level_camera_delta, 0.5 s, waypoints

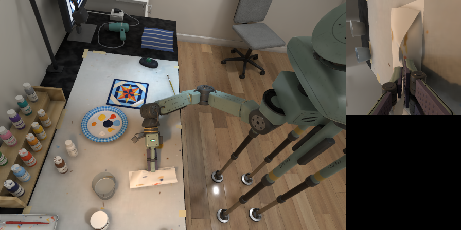R 40 880 400, 13 57 -81, -9 82 56, 2. Camera 907, 11 78 62, 99 -14 0

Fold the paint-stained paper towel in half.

R500500500500500500519
